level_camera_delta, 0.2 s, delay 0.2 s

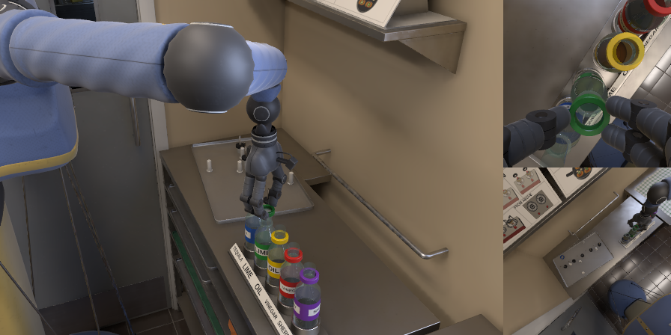R 34 702 1022, 4 100 -1, -61 2 -79, 32, tips 0 -28 176, 15 27 178, -15 26 177. Base. Camera 919, 0 50 86, 100 0 0

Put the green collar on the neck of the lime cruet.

R501511500500500500485t500512496i500490497m500492497 B500500500
